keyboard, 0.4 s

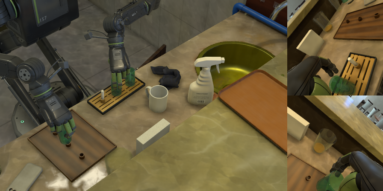R -230 982 809, 1 100 2, 69 1 -72, 36, tips 15 17 124, 24 67 125, 7 68 125, -10 42 56, -22 42 51. L -82 1075 1140, 3 100 1, -18 0 98, 57, tips 15 -11 124, 24 -82 125, 6 -83 125, -10 -41 60, -22 -40 55. Base. Camera 1153, 2 71 70, 100 -2 0

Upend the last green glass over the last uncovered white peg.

R> d1 r26 w13 i8 e6 l6 x14 L> a2 r42 s7 q2 j4 z4 thumb 0 2 0 index 0 -4 0 middle 0 -4 0 ring 0 0 1 little -1 -1 0
